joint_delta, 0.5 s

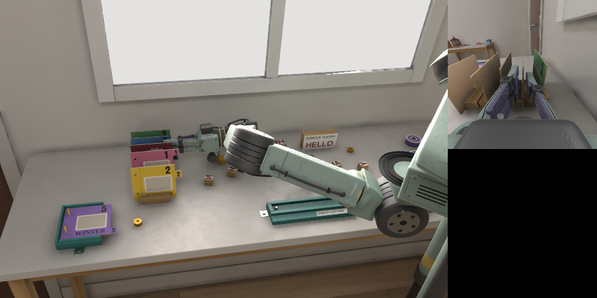R joints -28 109 117 102 152 105 64, 884 26 89, 72 69 -7, 69 -72 -9, 14. Torso joints 573. Base. Camera 183 800 815, 44 -68 -58, -83 -56 2

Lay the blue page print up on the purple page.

R500499500500502501496486 B500500500
